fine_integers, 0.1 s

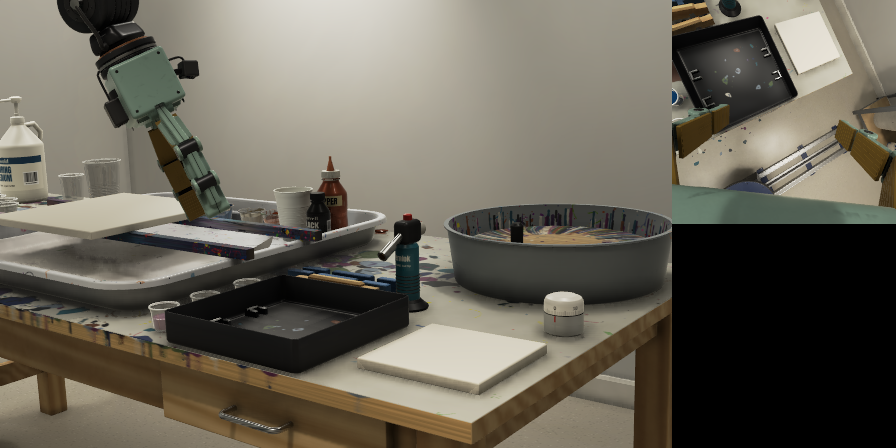R 548 -390 1010, 22 -35 -91, -55 -82 18, 176. Base. Camera -361 -1372 1236, 76 62 -18, 63 -78 -4
54848,-38983,101022,27179,-7697,4509,17591,0,0,0

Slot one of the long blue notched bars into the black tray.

59940,-34942,101722,26659,-8216,5615,17598,10,-9,4
